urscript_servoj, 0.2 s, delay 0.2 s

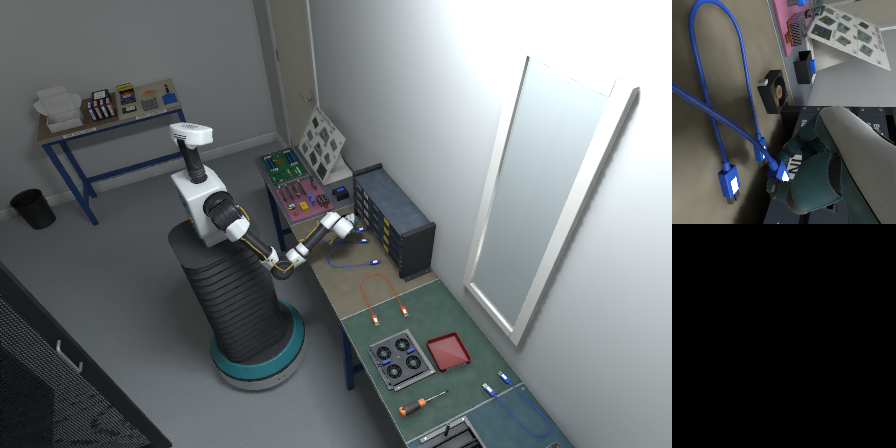R joints 19 22 99 53 -73 -88, 569 -267 78, 63 -10 -77, 16 99 1, 8, tips 14 30 125, 15 61 126, 6 45 63, -10 42 56, -22 42 51. Torso joints 403. Base. Camera -241 -1477 1564, 36 62 -70, 83 -55 -6
servoj([0.3352, 0.3789, 1.7245, 0.9198, -1.2729, -1.5344])
rq_move(233)
set_thumb([0.014, 0.030, 0.125])
set_index([0.015, 0.061, 0.126])
set_middle([0.006, 0.045, 0.063])
set_ring([-0.010, 0.042, 0.056])
set_little([-0.022, 0.042, 0.051])
set_torso([0.403])
set_base([0.000, 0.000, 0.0000])

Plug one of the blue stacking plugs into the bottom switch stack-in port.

servoj([0.3694, 0.3638, 1.6733, 0.9137, -1.2725, -1.5613])
rq_move(255)
set_thumb([0.015, 0.038, 0.122])
set_index([0.017, 0.052, 0.124])
set_ring([-0.011, 0.042, 0.057])
set_little([-0.021, 0.042, 0.051])
set_base([0.000, 0.000, 0.0001])
